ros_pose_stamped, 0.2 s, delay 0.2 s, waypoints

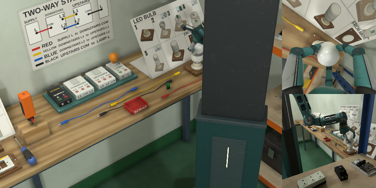R 477 207 137, 48 25 -84, 77 -58 27, 49, tips 0 -33 151, 26 15 151, -31 18 151. Base. Camera -1312 -44 1240, 76 23 -61, 25 -97 -6
pose: {position: {x: 0.4767, y: 0.2070, z: 0.1373}, orientation: {x: 0.843, y: 0.459, z: 0.281, w: 0.008}}
gripper: {position: 0.0492}
thumb: {thumb_x: 0.0000, thumb_y: -0.0333, thumb_z: 0.1515}
index: {index_x: 0.0261, index_y: 0.0151, index_z: 0.1507}
middle: {middle_x: -0.0306, middle_y: 0.0177, middle_z: 0.1513}
base: {forward: 0.0000, left: 0.0000, turn_left: 0.000}

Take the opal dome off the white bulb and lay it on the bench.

pose: {position: {x: 0.5234, y: 0.1619, z: 0.1389}, orientation: {x: 0.864, y: 0.416, z: 0.282, w: 0.019}}
gripper: {position: 0.0342}
thumb: {thumb_x: 0.0000, thumb_y: -0.0076, thumb_z: 0.1406}
index: {index_x: 0.0001, index_y: 0.0000, index_z: 0.1367}
middle: {middle_x: 0.0007, middle_y: -0.0017, middle_z: 0.1355}
base: {forward: 0.0003, left: 0.0000, turn_left: 0.000}
